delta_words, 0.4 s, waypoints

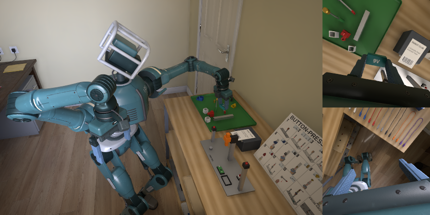R -166 480 501, 0 100 0, -57 0 -82, 110. L 341 722 1082, 17 98 7, 43 -1 -90, 47. Base. Camera 916, -2 56 83, 100 4 0

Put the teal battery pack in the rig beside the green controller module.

R right 0 tipaway 0 L left 69 up 6 near 131 cw 4 tipleft 1 close 10 B500500500
